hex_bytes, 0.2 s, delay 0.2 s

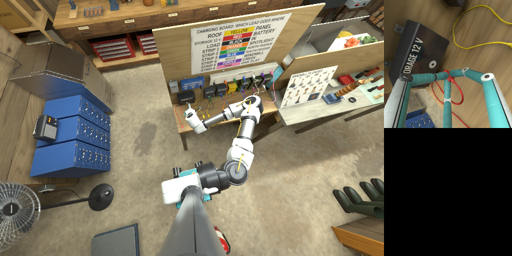R -28 965 568, -11 70 71, 10 71 -69, 5, tips 0 -5 196, 10 4 199, -10 4 199. Base. Camera 1046, 0 93 37, 100 0 0

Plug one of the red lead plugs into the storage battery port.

7F77FA8057F47F17F6F078007EF80580D8038007F3801800800800800
